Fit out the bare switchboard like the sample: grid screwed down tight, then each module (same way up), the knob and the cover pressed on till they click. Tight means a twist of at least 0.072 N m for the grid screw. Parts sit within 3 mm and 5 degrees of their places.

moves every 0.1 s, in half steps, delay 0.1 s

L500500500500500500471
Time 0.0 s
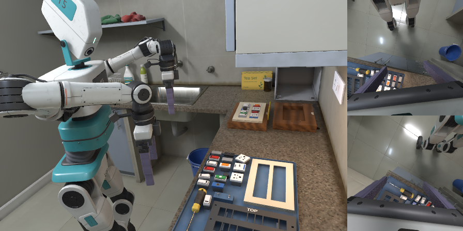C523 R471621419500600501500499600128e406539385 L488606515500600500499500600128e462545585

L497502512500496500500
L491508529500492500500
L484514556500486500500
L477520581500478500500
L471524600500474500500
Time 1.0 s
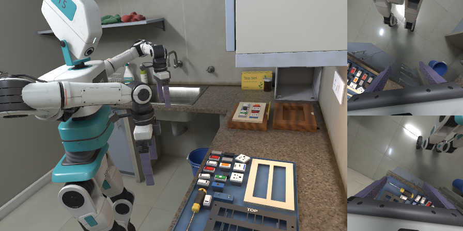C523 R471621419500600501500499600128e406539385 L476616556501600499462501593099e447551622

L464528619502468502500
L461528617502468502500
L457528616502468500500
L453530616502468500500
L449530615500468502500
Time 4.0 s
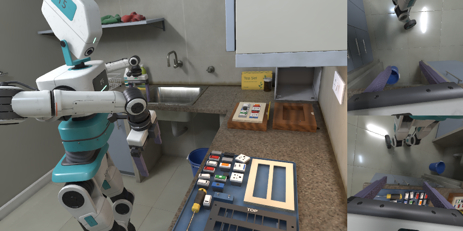C523 R469620439504591540535461585128e400542382 L430639643500600500404500529099e356583643

R518464570550546512500e483522490
R528454567554550516500e483524490
R535446560559552519500e483528490
R544440549561556523500e483532490
R553434538564558529500e483534490
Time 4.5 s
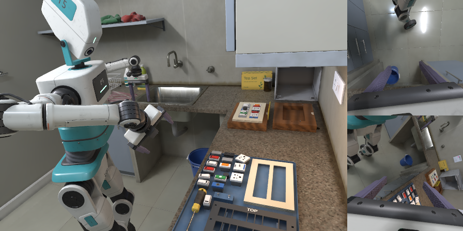C523 R477608457520562576572438531128e395548380 L430639643500600500404500529099e356583643

R561434523568558532500e487534491
R569438506571560538500e487534491
R573446489572560546500e489538491
R574462475572558550500e493538493
R572482465573556556500e499538494
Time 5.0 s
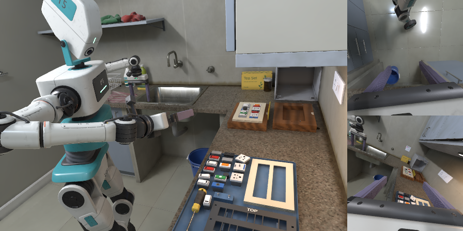C523 R495591459553521582585478451128e392558377 L430639643500600500404500529099e356583643

R570502460575552560500e501542494
R563526456574550564500e510542497
R556552459571548570500e512538499
R543574469569546574500
R526596483566542579500
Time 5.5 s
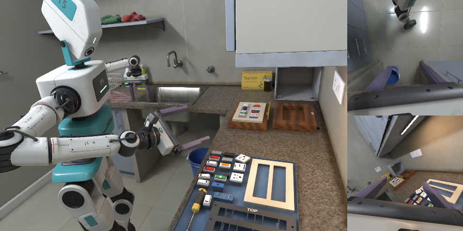C523 R512599448579514560538566435128e393569376 L430639643500600500404500529099e356583643

R508610501558536582500e526538501
R488618520550530585500e533532504
R474612535538524580500e541524505
R468590536516514565500e543516507
R473560525493500547500e545506509
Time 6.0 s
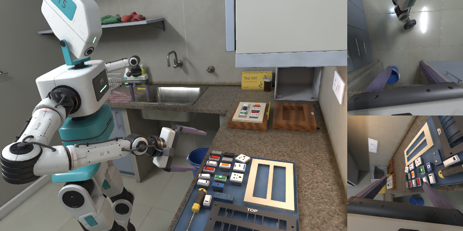C523 R511629453571550550458587473128e401578377 L430639643500600500404500529099e356583643

R479538513480492535500e543502509
R484524502473488527500e546496511
R481518496471486524500e541488509
R477510491470486522500e540486511
R474506485473486523500e538484512
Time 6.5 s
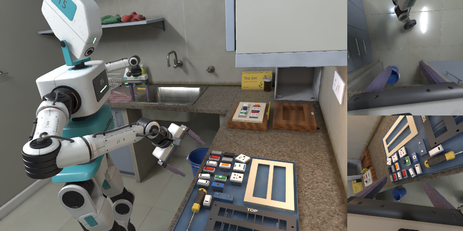C523 R505638455548578541439563452128e413578380 L430639643500600500404500529099e356583643

R472500483473486523500e538476512
R472492481474486519500e534474512
R471488477474486519500e529476509
R469486473476488519500e524476513
R471482473478490517500e521474512
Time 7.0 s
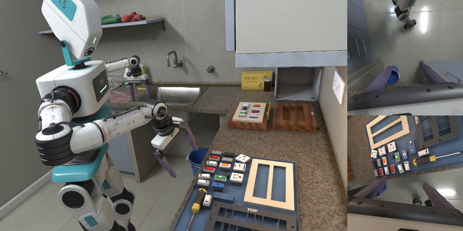C523 R497636449526594523437535430128e422572383 L430639643500600500404500529099e356583643

R471480475478492517500e519474510
R469480477482492518500e517476510
R469480479484494518500e513474509
R470482481486496516500e511474509
R472484483489498513500e507478507
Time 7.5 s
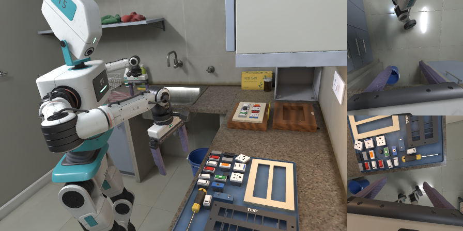C523 R488630442509599507439511422128e427564386 L430639643500600500404500529099e356583643

R476486487491500511500
R483488490493500509500
R487492493497498506500
R494496497498498504500
R498498498498500502500
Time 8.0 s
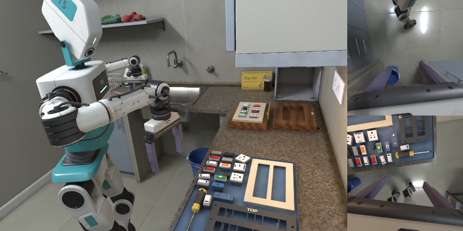C523 R483627439501600501439501420128e428561387 L430639643500600500404500529099e356584643

hold
hold
hold
B501500497
B503500492
B505500485
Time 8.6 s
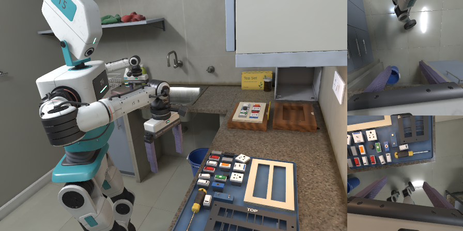C523 R482627439500600500439500421128e428561387 L431639643500600500404500529099e357584643

B507500478
R500500498 L502500498 B509500472
B510500467
B512499461
B514499455
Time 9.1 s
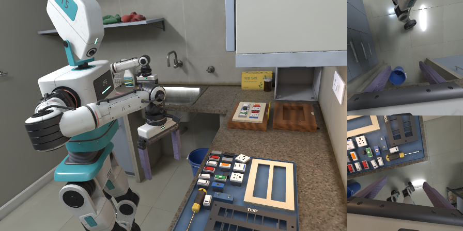C523 R479627428500600500431500428128e420561383 L449639636500600500408500539099e373584645

R500502498 B516499449
L502500500 B518499445
B519499440
B520499436
B522499432
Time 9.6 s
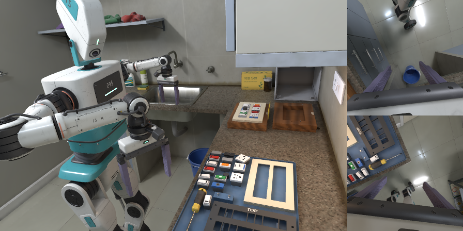C523 R468627407500600500417500444128e402561375 L483639617499600500418500558099e409583642

B523499429
R500500500 B524498426
L500500498 B524498423
B525498421
R498500500500502500500 B525498419
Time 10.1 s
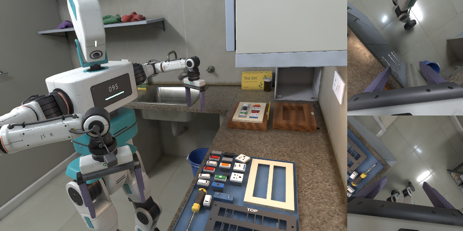C523 R446627384500600500405500470128e375561372 L521639580499600500438499579099e457583626

B526498418
R500500498 B526498418
B526498418
B526498418
B526498419
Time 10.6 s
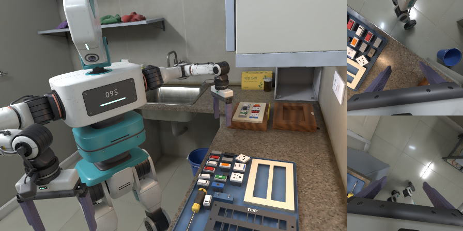C523 R416627366500600500400500503128e344561378 L549639529499600500466499594099e502583593

B525498421
B524498423
B523499425
B523499428
B522499431
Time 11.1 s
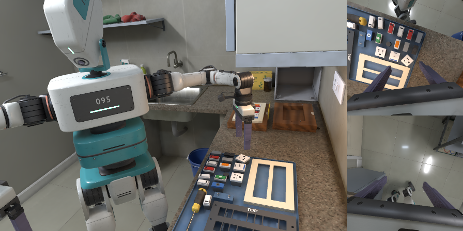C523 R384627360500600500405500532128e319561393 L560639475500600501496499600099e534583550

B521498435
B519498439
B518499444
B516500449
R502500500 L502500502 B514500454
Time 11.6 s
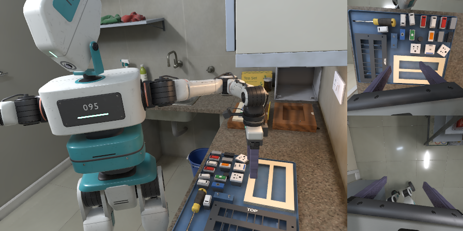C523 R358627361500600500416500554128e302561409 L556639431500600501520499598099e549583508

B513499459
B511499465
B509500471
R502498500500498500500 B507500477
L502500502498500500500 B505500484
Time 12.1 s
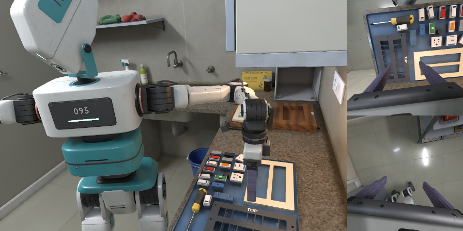C523 R343627365500600500424500565128e294561421 L549639407500600501534499594099e553583482

R502500500 L500500502 B503500490
hold
hold
R500500500
hold
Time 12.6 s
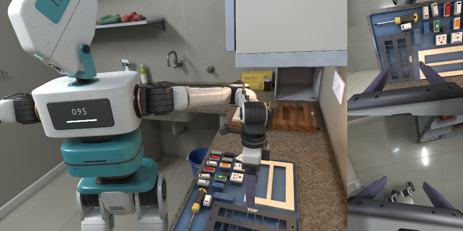C523 R341627366500600500425500566128e292561424 L548639403500600500536500593099e553584477

hold
L498516500
L496536500
L492560499500502500500
L490574499e498504500
L492576499500502500500
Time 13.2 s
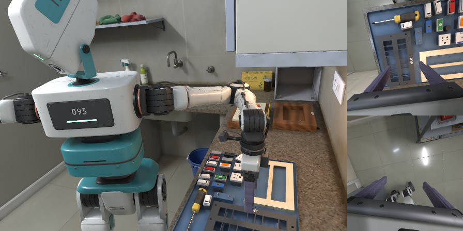C523 R341627366500600500425500566128e292561424 L547647403500600500536500593099e553583478

L496568498
L498550500
L500532500
L500518500
L500510500
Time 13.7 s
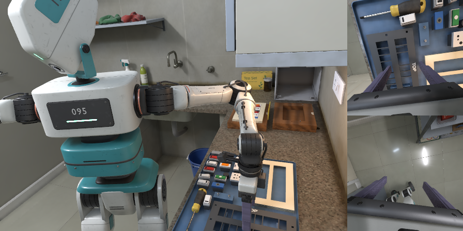C523 R341627366500600500425500566128e292561424 L545663403500600500537500593099e554583476

hold
hold
L500500500500500500460
L500500500500500500460
L500500500500500500460
L500500500500500500460
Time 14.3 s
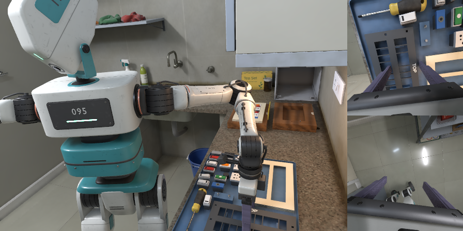C523 R341627366500600500425500566128e292561424 L545664403500600500537500593091e554582476

L500500500500500500490
L500500500500500500490
L500500500500500500490
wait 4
L500482500e496510504
L500460500
L500438500
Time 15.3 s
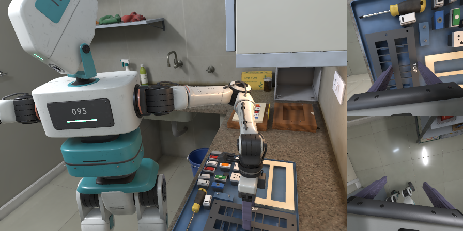C523 R341627366500600500425500566128e292561424 L546662403500600500537500593086e554583477

L500420500
L498416500e500504500
L498422500
L500440500
L500460498
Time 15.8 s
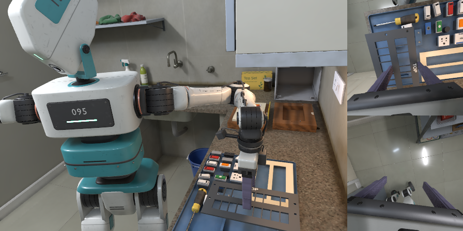C523 R341627366500600500425500566128e292561424 L545641403500600500537500593086e553584477

L502482498
hold
L500500500
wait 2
B495500496
B487500488
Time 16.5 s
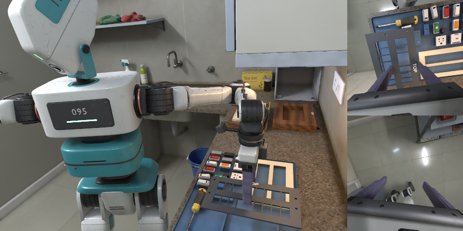C523 R341627366500600500425500566128e292561424 L545637403500600500537500593086e554583476

B477500479
B468501471
B461502463
R500498504 B454502456
L498500500 B447502451
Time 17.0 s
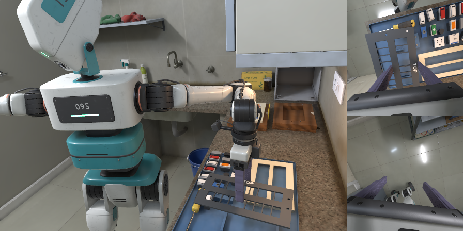C523 R334627387500600500432500573128e291561450 L541637406500600500545500589086e556583478

R498498502 L498498500 B442503446
B438503442
R500500500 B435503439
B433504438
B433504438
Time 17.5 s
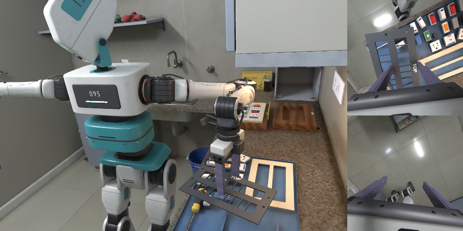C523 R325627441500600500449500586128e296561511 L531637414500600500563500577086e561583481

B434504438
B437504440
B440504444
B445503448
B450502453
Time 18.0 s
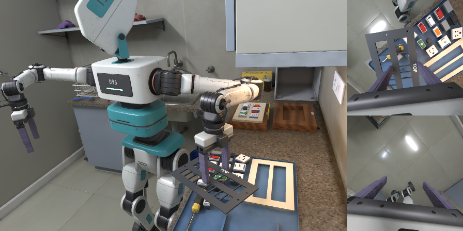C523 R329627501500600499470501596128e318561576 L523637426500600500580500560086e568583484

R500500498 B457501459
B464501466
B472501474
B481501483
R500502496 L502500500 B491500491
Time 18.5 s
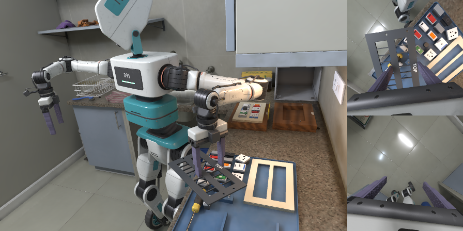C523 R338627537500600499485501599128e338561613 L519637434500600500588500548086e573583485

B498500500
B501500509
B500500518
B500499526
R502498500 L502500502 B500500535
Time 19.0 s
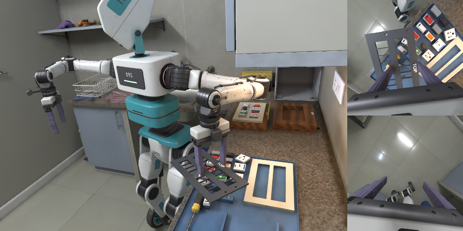C523 R340627536500600500484500599128e339561612 L523637436500600500587500549086e575583488

R500500498 B499500543
B499500551
B500500557
R500500500 B500500563
R500500498 L500498500 B500500568
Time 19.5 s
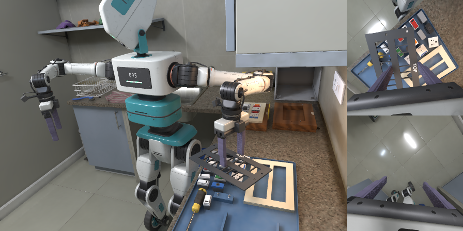C523 R347627514500600500467500594128e332561589 L544637449500600500577500563086e587583509

B500500573
B500500576
L500500500 B500500578
B500500579
B500500579
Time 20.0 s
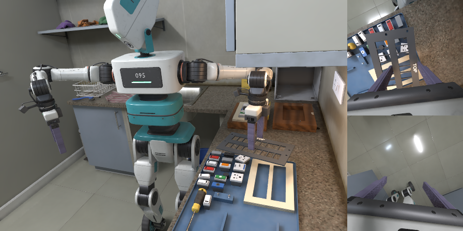C523 R365627482500600500441500581128e331561549 L573637475500600500556500583086e597583546

B500500577
R500500500 B500500575
B500500572
B500500568
B500500563
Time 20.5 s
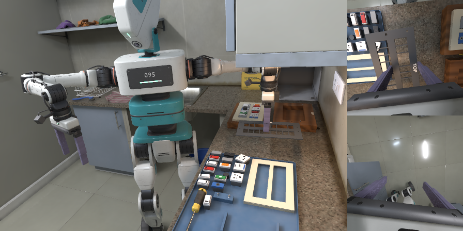C523 R396627454500600500418500558128e343561503 L595637514500600500527500596086e595583591

B500500557
B500500550
B500500542
R498500500 L500500498 B500500534
B500500526
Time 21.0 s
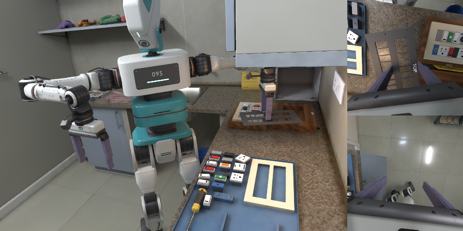C523 R418627443500600500409500542128e354561484 L602637539500600500508500600086e588583611

R498500500 B500500517
R498500500 L500498498 B500500508
hold
hold
hold
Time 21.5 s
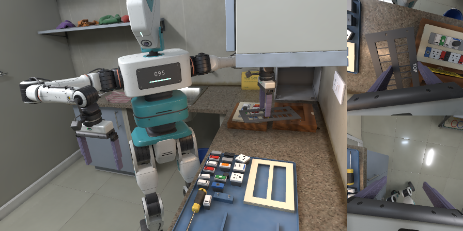C523 R424627440500600500407500537128e359561478 L603637546500600500503500600086e586583618

hold
L517500510500516500500
L537500522500534500500
L558500533500550500500e490484515
L573498542500562498500e490480515
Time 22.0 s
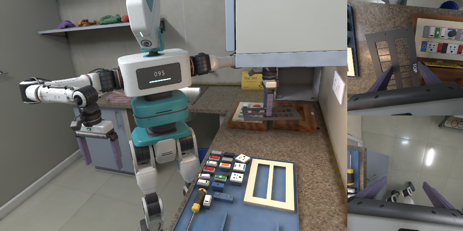C523 R424627440500600500407500537128e359561478 L609637549499600500521500598086e585583619

L580498547500570498500e493490509
L582500549500574498500e498494502
L584500548500574498500e504492498
L584498547500572498500e507494493
L582498547500572496500e511496489
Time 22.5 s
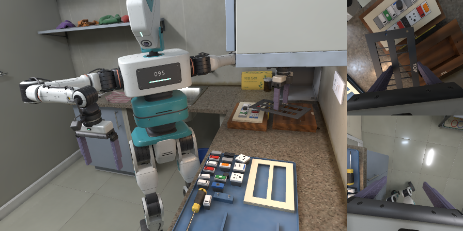C523 R424627440500600500407500537128e359561478 L631637563499600500578501563086e584579620

L582500547502574496500e513492486
L584500547502574498500e520492478
L584498547500574498500
L584500547500572498500
L578504545502568496500
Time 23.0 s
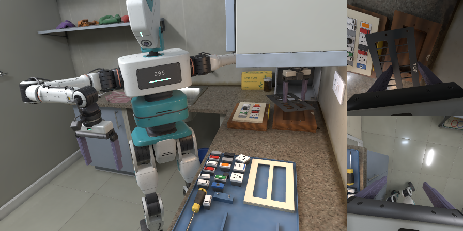C523 R424627440500600500407500537128e359561478 L654637576499600499600501497086e589577615

L558522533502552496500
L535542520502532498500
L517544508
L506536499500504500500
L500520500
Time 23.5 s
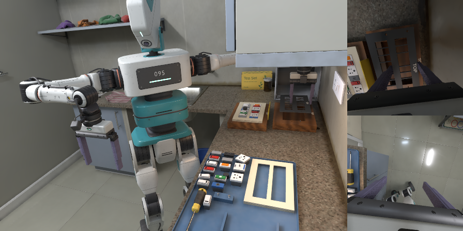C523 R424627440500600500407500537128e359561478 L665646582500600500593500464086e594575607

L498506500
hold
hold
hold
L500518500
L498536502
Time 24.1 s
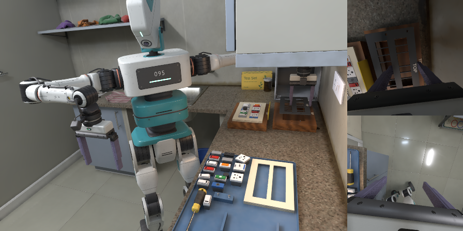C523 R424627440500600500407500537128e359561478 L665648582500600500593500463086e594576607

L500540502
L500534500
L500526500
L500520498
L500510500
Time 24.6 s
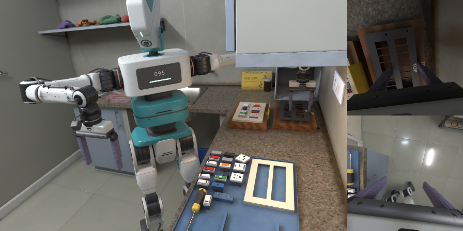C523 R424627440500600500407500537128e359561478 L665657583500600500593500463086e595577606

L500502500
hold
hold
L500500500502500502510
hold
hold
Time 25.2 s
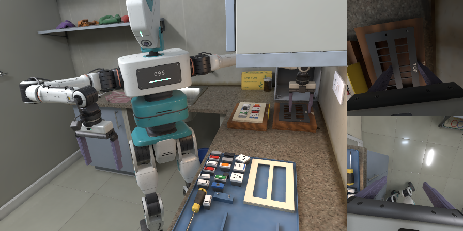C523 R424627440500600500407500537128e359561478 L665658583500600500593500463086e595577606

hold
hold
L500502500
L500490500
L500470500
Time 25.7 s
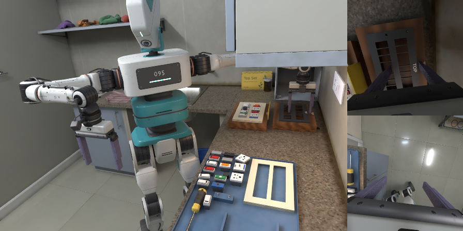C523 R424627440500600500407500537128e359561478 L665658583500600501593501463096e595577606

L498446498e495500509
L493422495
L475428473
L443458440500500500500
L422482417500500500460
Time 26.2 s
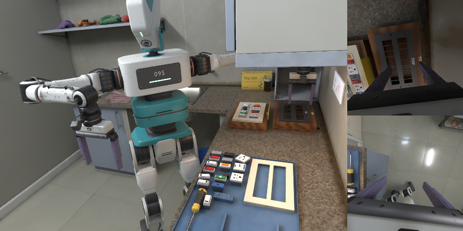C523 R424627440500600500407500537128e359561478 L661642578500600500593500463096e592576611

L411496408500500502460e486506518
L408500404498500502460e496508504
L408502402498500502460e504502496
L408502402500500502460e512500482
L408502402498500502462
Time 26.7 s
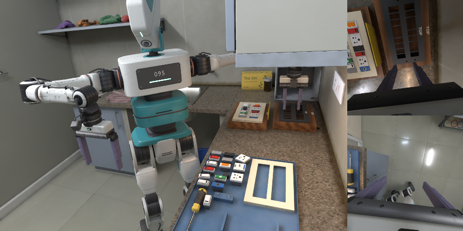C523 R424627440500600500407500537128e359561478 L639641555501600501593499463056e591576612

L408502402
L406502402
L408500402
L408500404500500502500
L408502404
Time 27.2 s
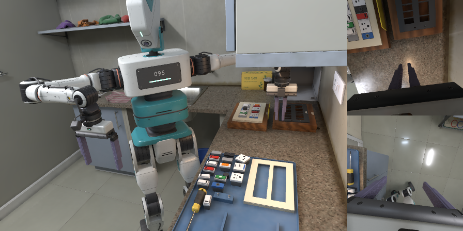C523 R424627440500600500407500537128e359561478 L614641528501600500593499463018e598574601

L410502404
L410500404
L410500406
Re500500500 L410500404e507482384
L410500404
